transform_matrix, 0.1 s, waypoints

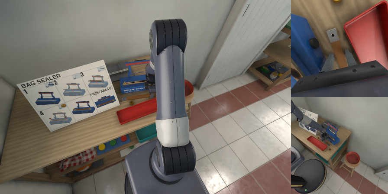R 489 -107 13, 0 0 -100, -98 20 0, 38. Base. Head -22 54. Camera 9 126 724, 54 -22 -81, -37 -93 0
matrix: -0.196 -0.981 0.001 0.489 -0.981 0.196 -0.001 -0.107 0.001 -0.001 -1.000 0.013; gripper: 0.038
base: 0.000 0.000 0.000
head: -0.379 0.949

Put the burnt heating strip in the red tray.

matrix: -0.194 -0.981 0.003 0.489 -0.981 0.194 -0.008 -0.108 0.007 -0.004 -1.000 0.063; gripper: 0.033
head: -0.375 0.949
